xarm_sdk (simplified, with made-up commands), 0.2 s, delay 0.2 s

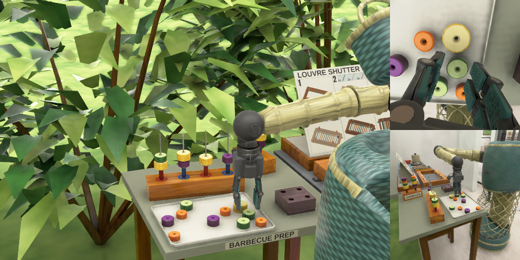R 588 103 59, 1 0 -100, -23 -97 0, 43. Camera -918 760 891, 89 -30 -35, -32 -95 -1
arm.set_servo_cartesian([588.0, 102.9, 59.0, -180.0, -0.5, -13.5])
arm.set_gripper_position(325)

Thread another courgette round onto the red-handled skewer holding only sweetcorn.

arm.set_servo_cartesian([583.2, 100.6, 56.8, -180.2, -0.2, -13.5])
